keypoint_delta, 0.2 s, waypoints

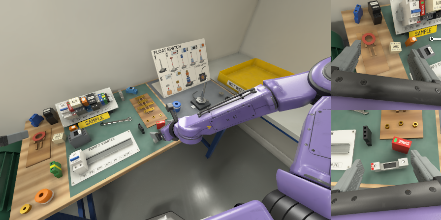R -17 498 358, -47 71 52, 75 1 66, 94. L -563 407 262, -6 64 76, 100 0 8, 94. Base. Camera 585, 0 72 69, 100 0 0

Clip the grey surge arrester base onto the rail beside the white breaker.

R501507500501501500502500500 L501500500500500500500500500 B500500501
